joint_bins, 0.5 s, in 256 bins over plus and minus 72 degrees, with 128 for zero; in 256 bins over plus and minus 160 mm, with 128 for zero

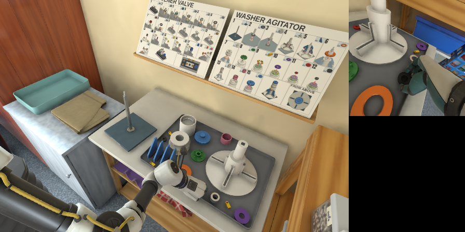R joints -19 45 75 1 -57 131, 259 -665 20, 33 -12 -94, -34 -94 0, 25, tips 15 17 125, 15 71 126, 6 43 75, -10 40 66, -22 39 60. Torso joints 426. Base. Camera -150 -572 820, 73 4 -68, 8 -100 3

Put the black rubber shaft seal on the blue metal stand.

126 130 131 130 126 129 22 129 131 127 129 125 128 128 128 124 128 128 124 129 128 125 128 128 128 128
